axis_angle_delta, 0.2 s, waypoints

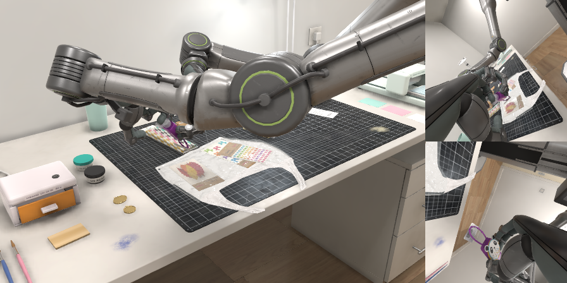R 683 -62 225, 48 82 -32, -88 43 -22, 28, tips 19 31 148, 28 77 149, 8 75 148, -12 51 66, -26 50 60. L 721 -9 238, 6 -38 -92, 55 78 -29, 21, tips 20 -29 128, 20 -83 130, 8 -52 88, -12 -48 79, -25 -46 71. Camera 456 776 611, 15 -88 -44, -99 -16 -2

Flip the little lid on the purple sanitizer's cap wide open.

right position: 0.0 0.0 0.0; gripper: 1.3; thumb: 0.2 2.9 -0.9; index: -0.2 -1.4 -0.4; middle: -0.1 -1.3 -0.6; ring: 0.0 0.0 0.0; little: 0.1 0.0 0.1
left position: 0.5 0.5 -0.6; rotation: 0.26 -0.86 0.43 0.1; gripper: 2.1; thumb: 0.0 0.1 0.0; index: 0.0 0.0 0.0; middle: 0.0 0.0 0.0; ring: -0.1 0.0 0.0; little: 0.0 0.0 0.0
